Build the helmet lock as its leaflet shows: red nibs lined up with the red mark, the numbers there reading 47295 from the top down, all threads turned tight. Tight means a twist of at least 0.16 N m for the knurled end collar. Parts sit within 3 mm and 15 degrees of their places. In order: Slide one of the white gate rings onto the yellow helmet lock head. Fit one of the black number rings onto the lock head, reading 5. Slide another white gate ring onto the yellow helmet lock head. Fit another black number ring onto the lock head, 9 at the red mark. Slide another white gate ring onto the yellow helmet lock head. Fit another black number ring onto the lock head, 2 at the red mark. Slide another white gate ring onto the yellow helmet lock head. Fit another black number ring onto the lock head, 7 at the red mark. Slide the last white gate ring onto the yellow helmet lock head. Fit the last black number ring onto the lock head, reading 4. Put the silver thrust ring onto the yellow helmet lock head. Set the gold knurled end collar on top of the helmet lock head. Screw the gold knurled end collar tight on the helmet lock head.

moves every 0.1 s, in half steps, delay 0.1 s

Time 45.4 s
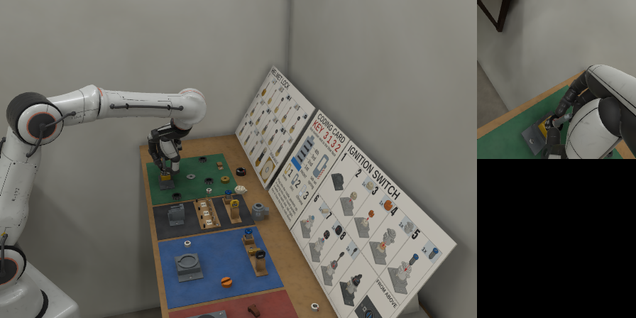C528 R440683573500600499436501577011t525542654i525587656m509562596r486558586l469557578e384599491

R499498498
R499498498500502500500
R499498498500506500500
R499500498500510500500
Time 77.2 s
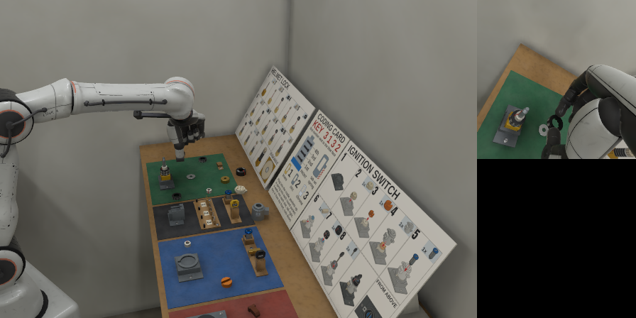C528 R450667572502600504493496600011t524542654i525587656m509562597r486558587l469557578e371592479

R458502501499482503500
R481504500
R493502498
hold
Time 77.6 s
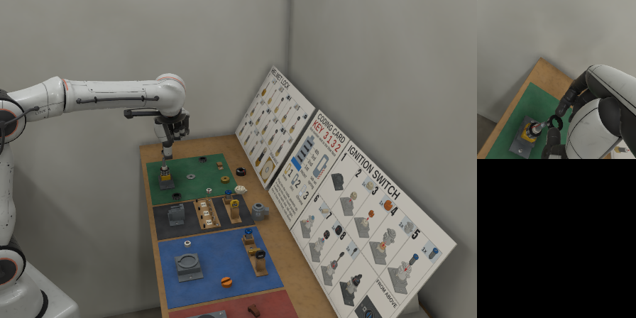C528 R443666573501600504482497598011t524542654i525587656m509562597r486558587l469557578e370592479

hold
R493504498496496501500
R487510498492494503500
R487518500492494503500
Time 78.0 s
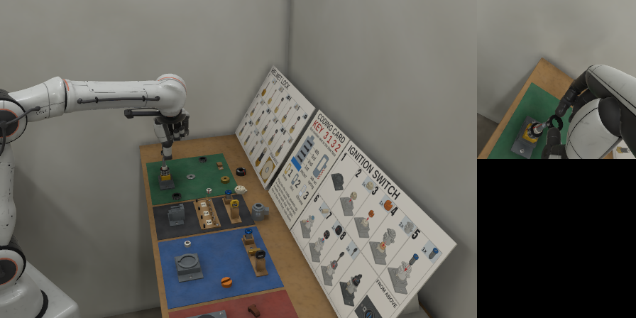C528 R442667573500600502481498598011t524542654i525587656m509562597r486558587l469557578e371592480

R491526499496496499500
R495534497
R497534499
R499526498
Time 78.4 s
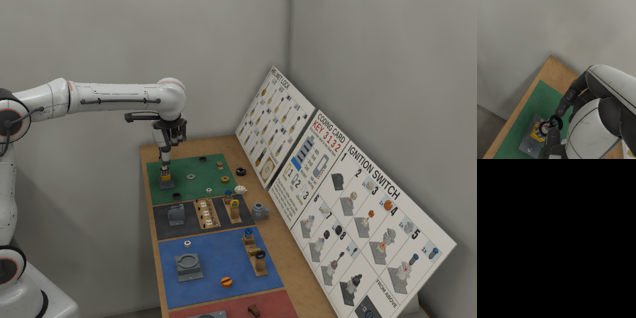C528 R440674572499600498478501598011t524542654i525587656m509562597r486558587l469557578e371593481

R499516498
R499508496500500500500
R501502496
R501500497
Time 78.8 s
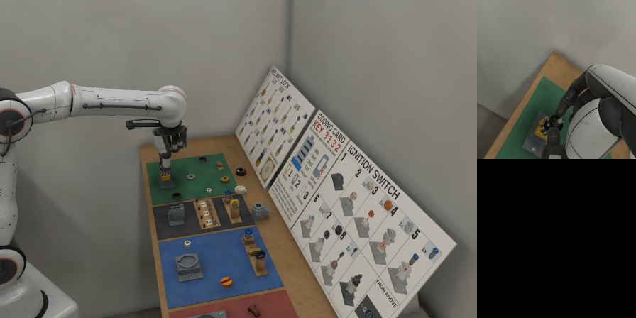C528 R440677572499600498478501598011t524542654i525587656m509562597r486558587l469557578e372593481

R503500501
R499498503
R494498502
R493498498
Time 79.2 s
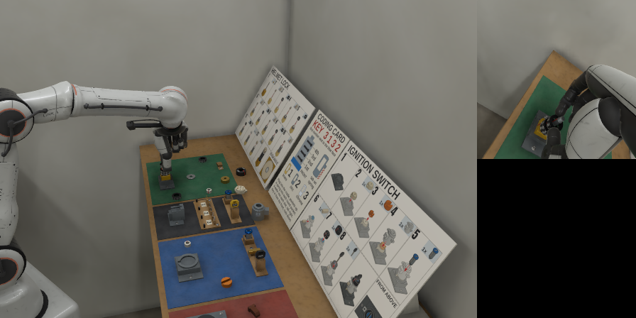C528 R440678573499600498478501598011t524542654i525587656m509562597r486558587l469557578e372593482

R496500495
R500500494
R504500494
R506502498
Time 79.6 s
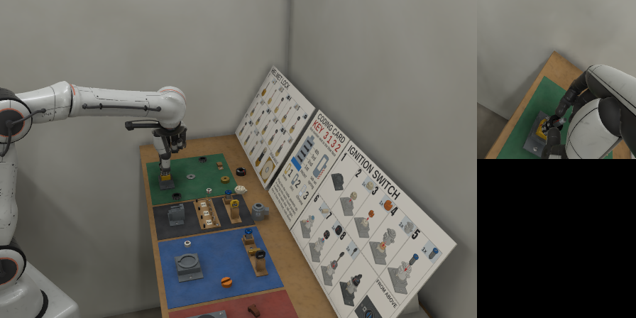C528 R440678572499600498478501598011t524542654i525587656m509562597r486558587l469557578e372593481

R505502503
R499502504
R492500503
R491500497
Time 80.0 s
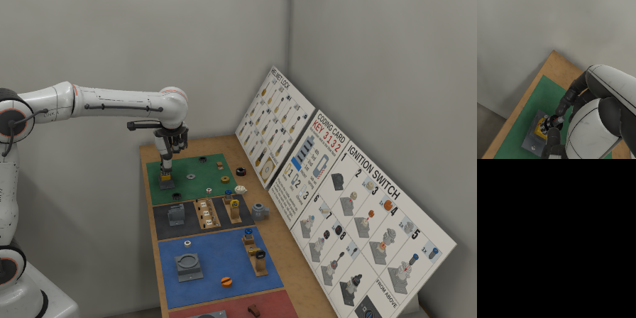C528 R441679573499600498478502598011t524542654i525587656m509562597r486558587l469557578e372593482

R491498492
R499500492
R506500494
R508500499
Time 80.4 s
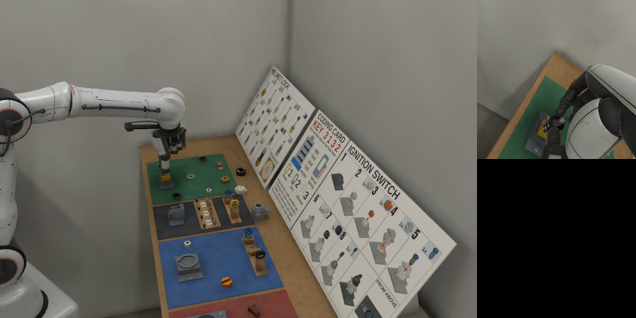C528 R440679572499600498478501598011t524542654i525587656m509562597r486558587l469557578e372593481

R506500504
R499500504
R492498503
R491498497500494500500
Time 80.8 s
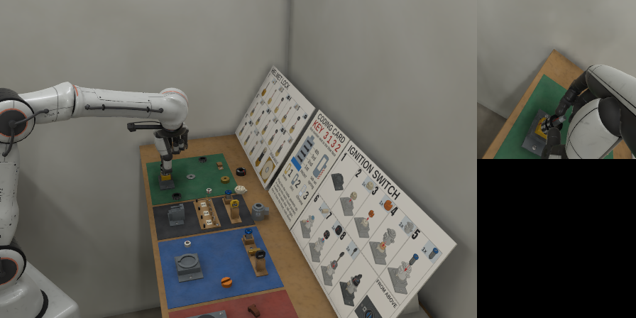C528 R441679573499600498478502598011t524542654i525587656m509562597r486558587l469557578e372593482

R492498494500488500500
R499502496500482500500
R504506499500480500500
R504506499
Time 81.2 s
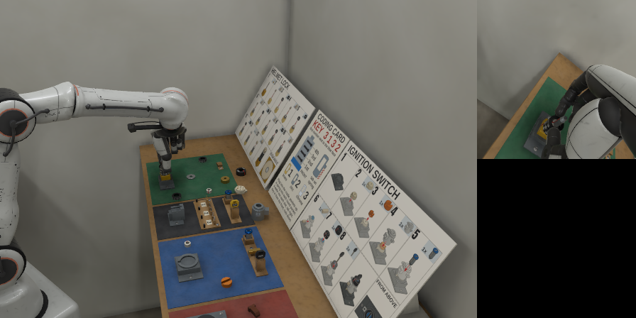C528 R440679573500600498468502595011t524542654i525587656m509562597r486558587l469557578e375594484

hold
R499502498500514500500
R499502498500528500500
R499500496500522500500
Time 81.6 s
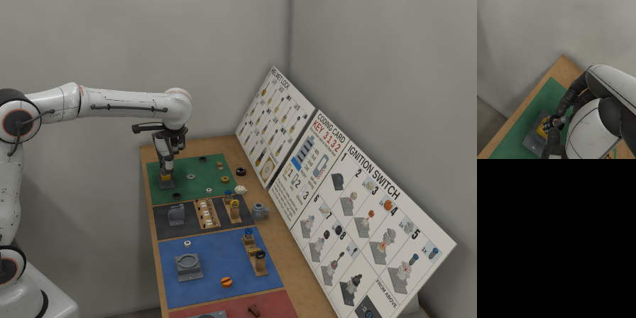C528 R440680573499600498472502596011t524542654i525587656m509562597r486558587l469557578e373593482

hold
hold
Rt501501500i500498500r500500499
R499500498502502499500t500501500i500499500r500500499
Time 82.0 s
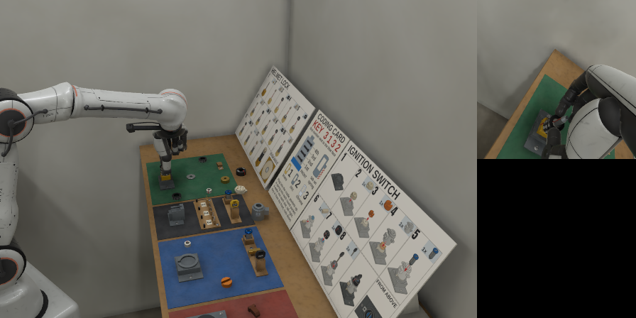C528 R440680573499600498479502598011t524542654i525587656m509562597r486558586l469557578e372593482

Rt500499500i500501500r500500501
R499500498500498500500t500499500r500500501
R499500498500500500500t500498500i500502500
R499500498500504500500t500497500i500503500
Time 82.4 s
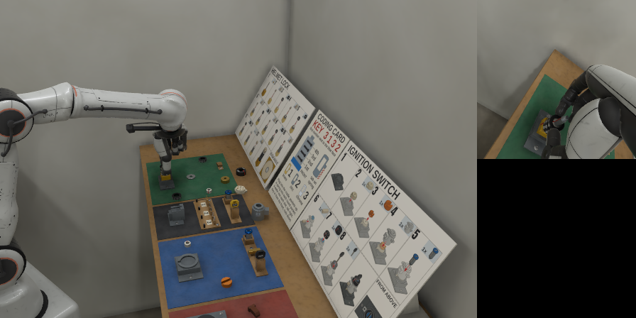C528 R440680573499600498479501598014t524541654i525589656m509562597r486558587l469557578e372593482

R499498498500508500500t499494500i499507500m500500501r500500501l500500501
R499498498501512497500t500494500i499508500m500500504r500500503l500500502
R499498498501522497500t500497500i499506500m500499506l500500502
R499498496501530497500m500500505r499500503l500500502
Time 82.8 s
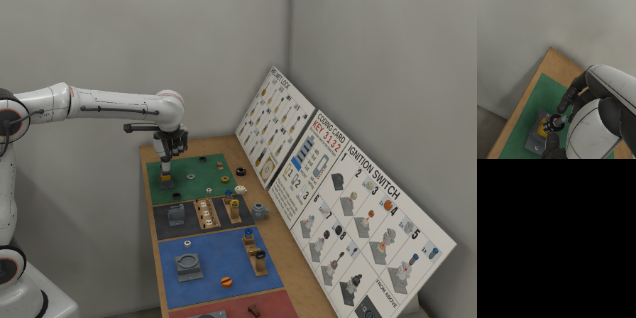C528 R440680572499600499489501599024t524535654i524597656m509562601r486558589l469557580e369592480

R499496496501534497500m499500504r499500503l500500502
R497496497501536497500r500500503l500500502
R497498497503536497500m500500501l501500502
R499498496503536497500r500499502
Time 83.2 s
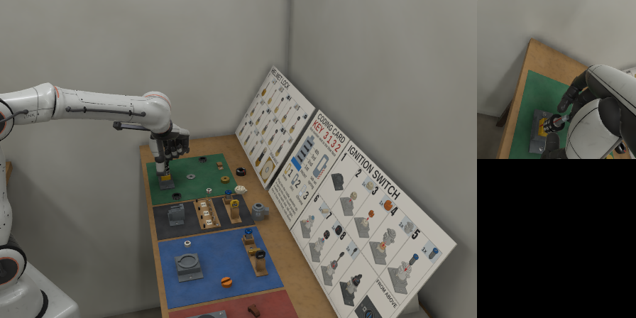C528 R440680572500600500517500599024t524535654i524598656m509562605r486558593l469557583e362590475

R499496496501536497500l501499501
R497496499501536497500l500499501
R499498498501536497500
R499498496501534497500
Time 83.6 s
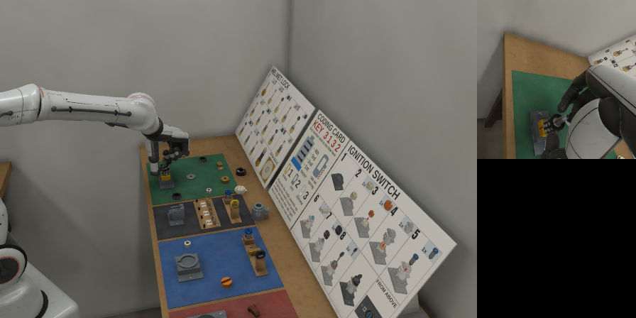C528 R440680572501600501543499590024t524535654i524598656m509562605r486557594l469556584e357589471

R499498496501534497500l501499501
R497496499501536496500
R497498499501536497500
R497498499501536497500
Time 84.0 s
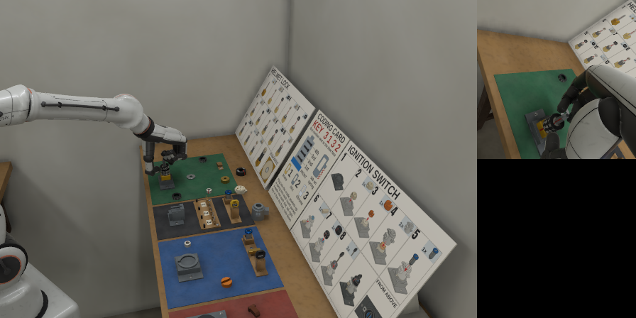C528 R440679572502600502566497575024t524535654i524598656m509562605r486557594l470555585e353589468

R497500497499536498500
R499500498499532498500
R501498497499528498500
R499500498499522498500
